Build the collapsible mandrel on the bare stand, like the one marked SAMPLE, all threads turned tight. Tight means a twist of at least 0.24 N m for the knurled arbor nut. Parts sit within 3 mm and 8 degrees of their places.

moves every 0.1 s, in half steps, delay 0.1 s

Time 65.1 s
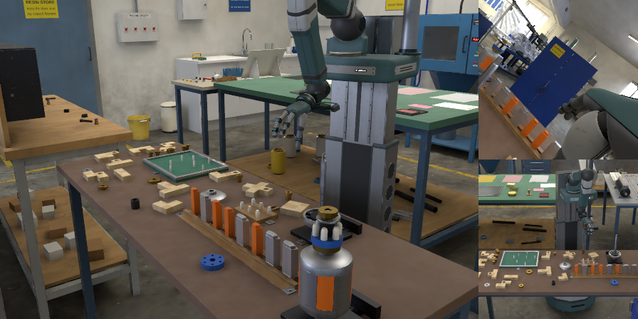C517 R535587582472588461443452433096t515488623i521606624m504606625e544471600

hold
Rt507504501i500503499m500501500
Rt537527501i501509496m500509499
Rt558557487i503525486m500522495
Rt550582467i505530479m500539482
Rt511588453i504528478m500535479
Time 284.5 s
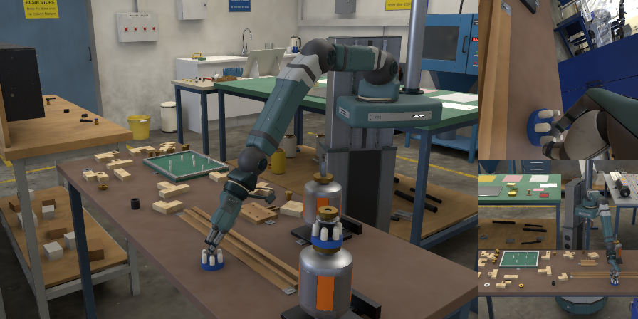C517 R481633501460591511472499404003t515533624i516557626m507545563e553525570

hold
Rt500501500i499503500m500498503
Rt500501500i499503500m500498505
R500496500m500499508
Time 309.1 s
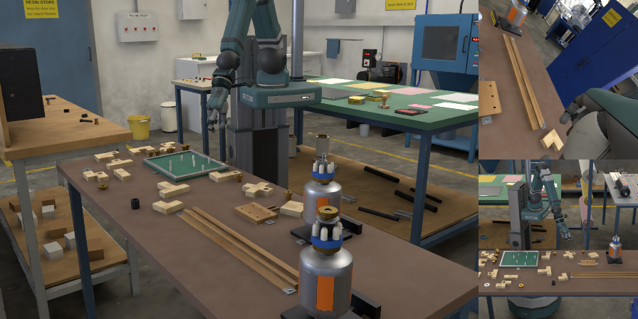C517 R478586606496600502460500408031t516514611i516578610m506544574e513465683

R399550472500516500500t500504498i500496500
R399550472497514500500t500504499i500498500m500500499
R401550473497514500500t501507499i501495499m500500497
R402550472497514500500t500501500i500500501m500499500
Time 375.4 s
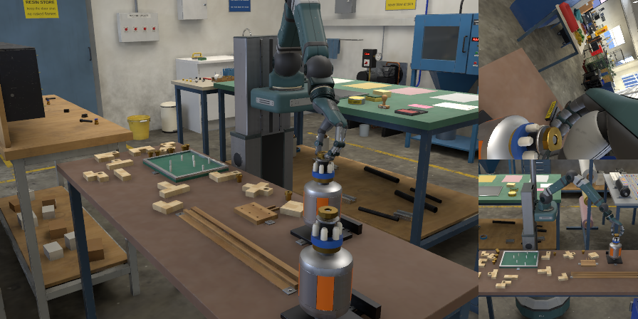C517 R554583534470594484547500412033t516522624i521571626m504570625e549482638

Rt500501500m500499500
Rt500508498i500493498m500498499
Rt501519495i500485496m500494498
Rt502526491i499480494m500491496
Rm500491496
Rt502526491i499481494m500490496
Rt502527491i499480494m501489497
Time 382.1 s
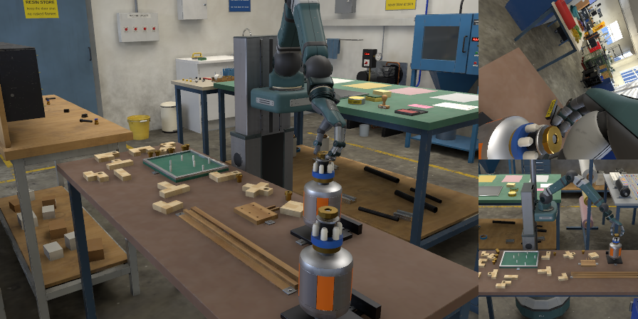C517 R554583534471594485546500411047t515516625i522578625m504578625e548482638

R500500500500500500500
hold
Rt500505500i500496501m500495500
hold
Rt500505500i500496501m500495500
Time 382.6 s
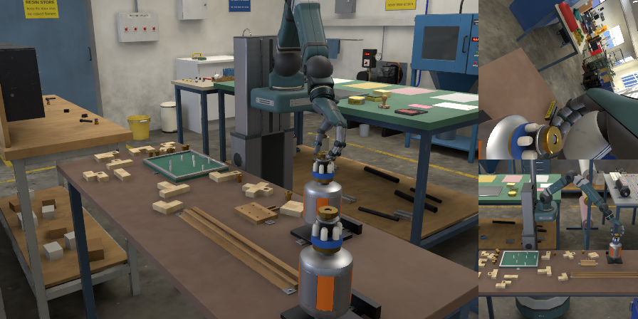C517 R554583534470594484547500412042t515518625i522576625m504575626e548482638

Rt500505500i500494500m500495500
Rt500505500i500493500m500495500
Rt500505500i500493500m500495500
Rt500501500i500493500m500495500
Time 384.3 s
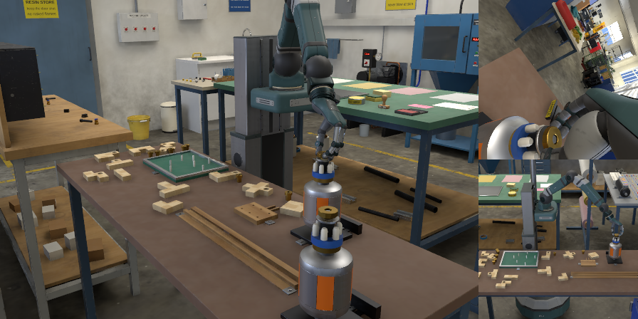C517 R554583534473595487542499409026t514525624i521567626m504566625e548482638

R495498497508526481500t506528491i499481494m501492497
R493496495507528480500t507531489i499479493m501491496
R492496497505530479500t509533488i498479493
R492498497504528481500
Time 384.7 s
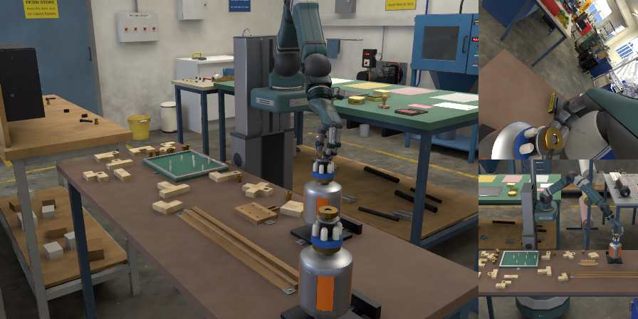C517 R554583533485599496524500403025t510525624i523566625m505566625e548483637

R491498499504524483500t512533488
R491496499503516490500
Rt514533488
hold
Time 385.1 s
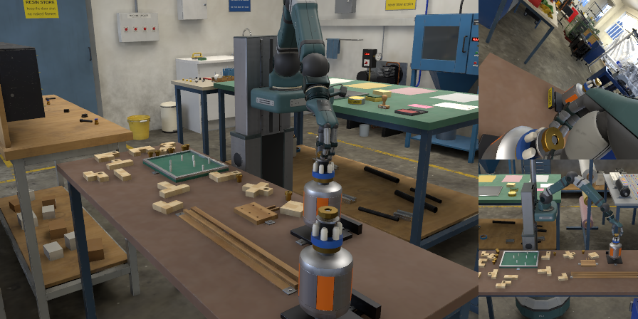C517 R554583533495600500510500401025t509525624i522566626m505566624e547483637

Rt515533487
hold
R493498500500512493500t516533487
R491498499499524484500
R490498500500528480500
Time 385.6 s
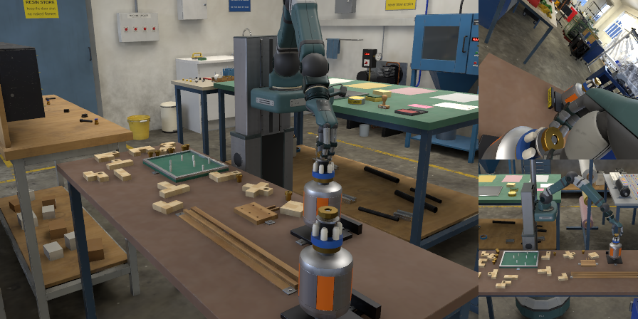C517 R554583533496600500508500400026t510525624i522566626m505566624e547483637

R490498500500530480500t516534487i498479492m499491497
R487498501500530480500
R486498502498530479500t518534487
R486498502496530478500
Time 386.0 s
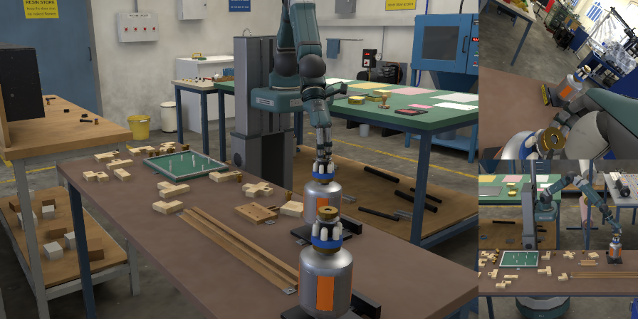C517 R553583533511599498488499401026t512525624i522566626m504567624e546483637

R482498504495530479500t506531488m501489497
R482500504495528479500
R484500506496524482500
R484500506498516489500
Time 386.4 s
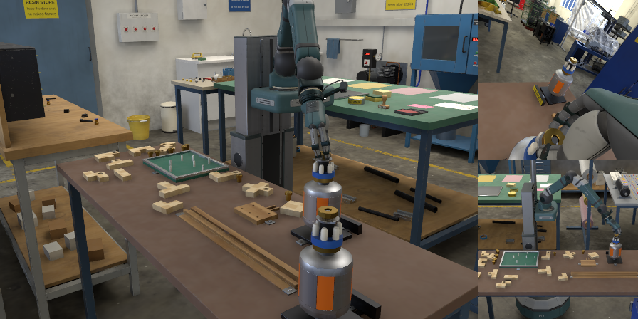C517 R554583533524597491469499405025t520526624i522565626m504568625e545481638

hold
hold
R485500504501504498500t504524492i498484495m500491498
R487500505t501509498i499495498m500497499
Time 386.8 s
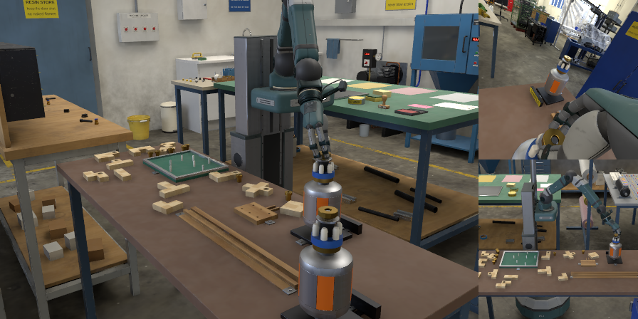C517 R554582533528595488464499407025t519526625i523565626m504568625e545481639

Rt500499500i500501500m500501500
Rt500497500i500503500m500503500
Rt500496500i500504500m500505500
Rt498490499i499511499m500510500
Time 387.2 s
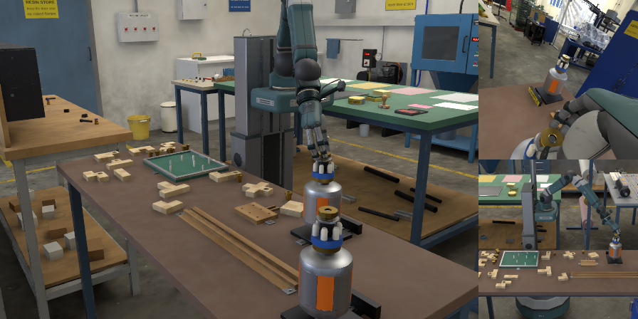C517 R552582534528595488462499407031t519523625i523569626m504569625e545481639

Rt496490499i498511499m500506500
R502500501t497495499i498506499m500504500
R502500501t498500500i499501500
hold
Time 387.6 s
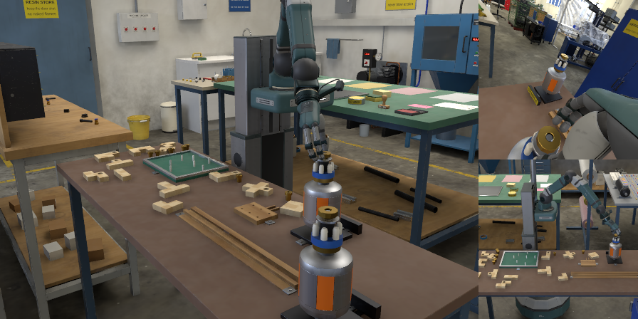C517 R552582534528595488462500408049t516514624i522579625m504577625e544481639

hold
R498500499i500499500
R498500499502498501500
R504500498503488510500
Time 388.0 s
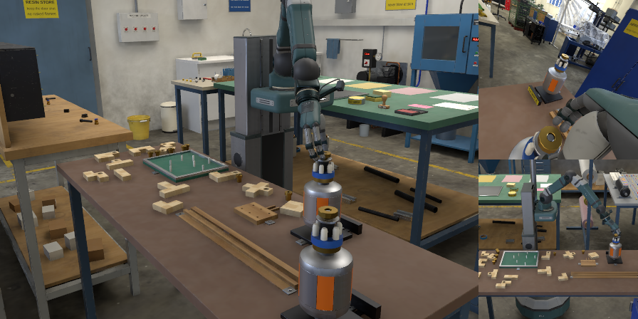C517 R552582534528595488462500407047t516515624i521578625m504578625e545481639

R508500496506476519500
R511498495507464527500
R511498495506456533500
R510500497503452534500
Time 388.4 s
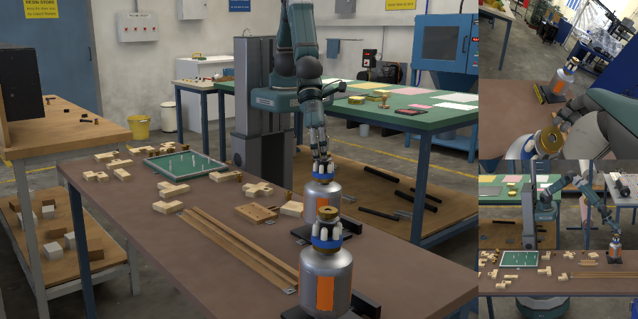C517 R553582533518598496478500402047t516515624i521578625m504578625e545482638

R507500500502450536500
R508500503497450535500
R508500503494452535500
R508500503491454533500
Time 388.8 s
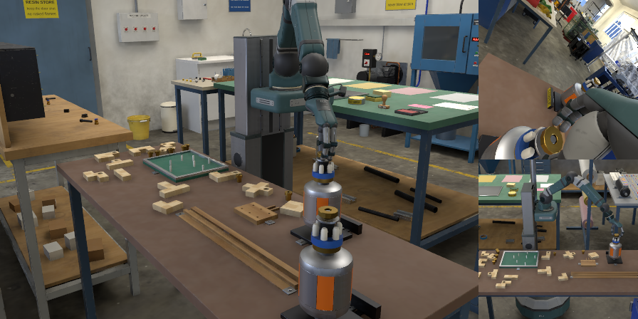C517 R553583533492600498514499401047t516515624i521578625m504578625e547483637

R505502503491460530500
R504502505491470523500
R503500502493480517500
R502500501497490508500
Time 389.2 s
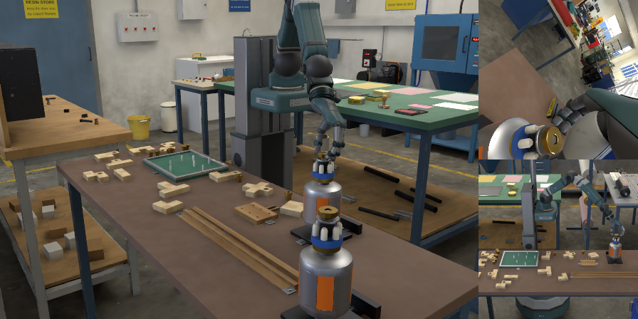C517 R554583534473595487542500409047t516515624i521578625m504578625e548482638

hold
R500500500500500500500
hold
Rt499505500i500495500m500496500
hold
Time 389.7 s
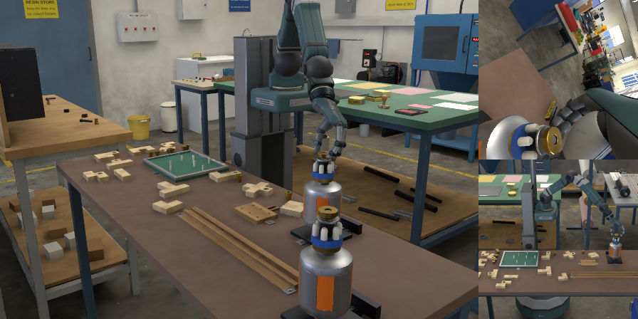C517 R554583534470594484547500412047t516515624i521577625m504578625e548482638

Rt500505500i500495500m500496500
Rt500504500i500495500m500496500
Rt500504500i500495500m500496500
Rt500504500i500495500m500496500
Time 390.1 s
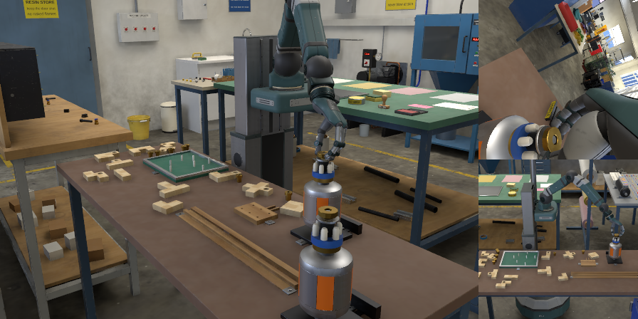C517 R554583534470594484547500412035t515521624i521571625m504572625e548482638

Rt500504500i500501500m500496500
Rt500501500i500501500m500496501
Rt500499500m500496501
Rt500507499i500494499m500499499
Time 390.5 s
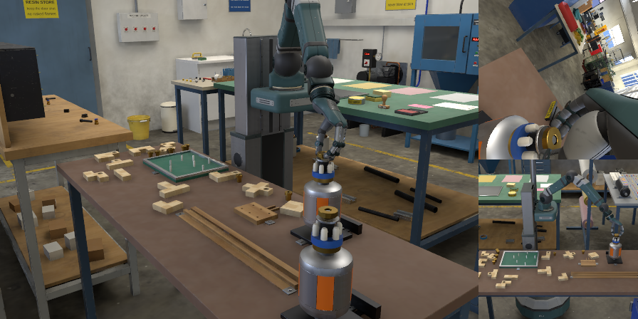C517 R554583534470594484547500412031t515523625i521571626m504569626e548482638

Rt501519495i499487497m500496497
Rt502523493i499485496m500494497
Rt502521494
Rt502521494i500485496m501493498
hold
Rt502522494i499484496
Rt502524492i499483495m500492497
Rt502527491i499481494m500491497
Rt502530489i499480493
Ri499479493m501490497
R503500500
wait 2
R501500498503510492500
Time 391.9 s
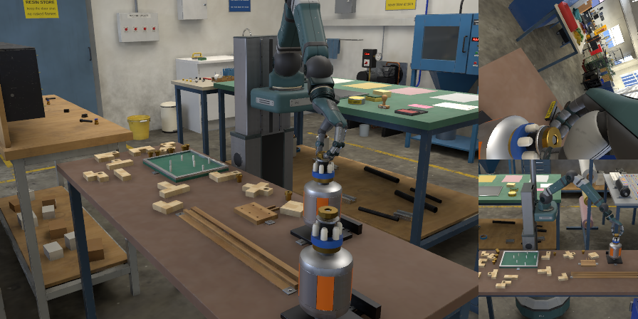C517 R554583534470594484546500411027t515526624i522568625m504567625e548482638

R500498497506520485500
R498498496508524481500
R496498495508526481500
R495498497507528480500t506530489m500491497
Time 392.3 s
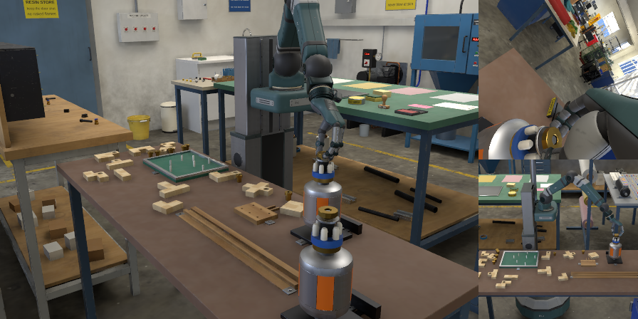C517 R554583533477597491536499407026t513526624i522567625m505567625e548482638

R495498497505528479500
R495498497504528481500
R494498498503524482500t510530489i498482494m500492497
R495498497503514490500
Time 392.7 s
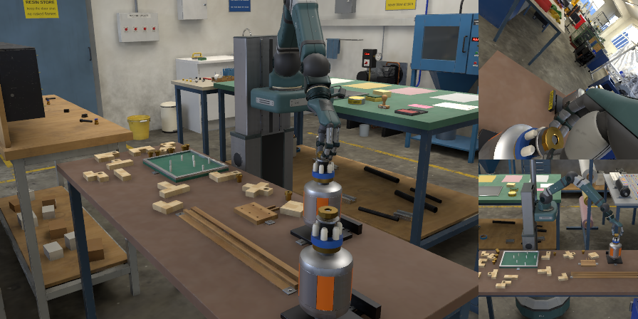C517 R554583533490600498517500401025t510526624i523566625m504566625e547483637

R497498498501506496500
Rt513530489
hold
R497498498501502498500t514530489
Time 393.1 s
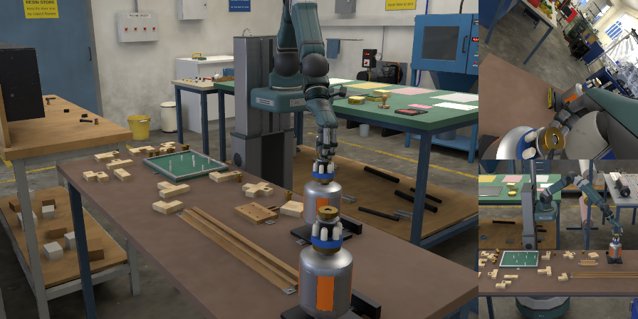C517 R554583533495600499510500401024t509526624i523566625m504566625e547483637

R494498498500512493500
R494498498500522486500t515531488i497482493
R493498500498526482500
R491498499500528480500t517531488i497481493
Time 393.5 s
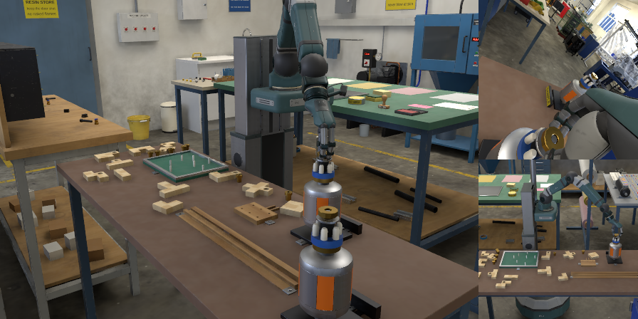C517 R553583533502600500501500400024t509527624i522566625m504566625e547483637

R490498500498530479500
R489498502498530479500
R489500502496530478500t520531488
R488500503496530478500
